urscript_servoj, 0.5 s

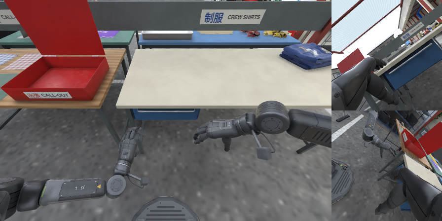R joints 89 72 -98 130 92 -46 -18, 334 -177 897, 0 1 -100, 31 95 1, 96, tips 15 -12 123, 21 104 125, 4 106 126, -12 107 122, -28 104 102. L joints 35 48 -94 114 -63 -72 112, 418 138 776, 76 -11 -64, -64 9 -77, 96, tips 15 12 123, 21 -106 124, 4 -106 125, -12 -107 121, -28 -103 103. Torso joints 273. Base. Head 0 45. Camera 100 -1 1361, 67 0 -75, 0 -100 0
servoj([1.5468, 1.2533, -1.7077, 2.2737, 1.6052, -0.7958, -0.3156]) # right
rq_move(0) # right
set_thumb([0.015, -0.012, 0.123]) # right
set_index([0.021, 0.104, 0.125]) # right
set_middle([0.004, 0.106, 0.126]) # right
set_ring([-0.012, 0.107, 0.122]) # right
set_little([-0.028, 0.104, 0.102]) # right
servoj([0.6183, 0.8321, -1.6484, 1.9877, -1.0927, -1.2652, 1.9589]) # left
rq_move(0) # left
set_thumb([0.015, 0.012, 0.123]) # left
set_index([0.021, -0.106, 0.124]) # left
set_middle([0.004, -0.106, 0.125]) # left
set_ring([-0.012, -0.107, 0.121]) # left
set_little([-0.028, -0.103, 0.103]) # left
set_torso([0.273])
set_base([0.000, 0.000, 0.0000])
set_head([0.0001, 0.7863])

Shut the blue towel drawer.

halt
